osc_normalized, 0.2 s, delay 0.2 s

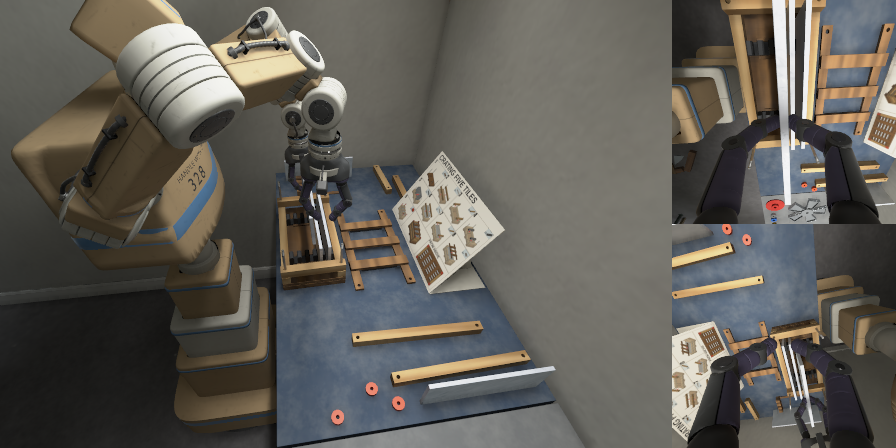R 382 -205 392, 0 0 -100, -97 22 0, 15, tips 0 -16 146, 0 16 147. L 354 82 260, 7 0 -100, 100 3 7, 3, tips 0 10 145, 0 -9 146. Base. Camera 327 -699 821, 12 73 -68, 99 -14 2

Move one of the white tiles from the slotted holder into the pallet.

[0.000, 0.000, 0.000, 0.000, 0.000, 0.000, 0.76, 0.000, 0.000, 0.000, 0.000, 0.000, 0.000, -0.003, 0.006, -0.181, -0.002, 0.021, 0.000, 1.00, 0.000, 0.000, 0.000, 0.000, 0.000, 0.000, 0.000, 0.000, 0.000]
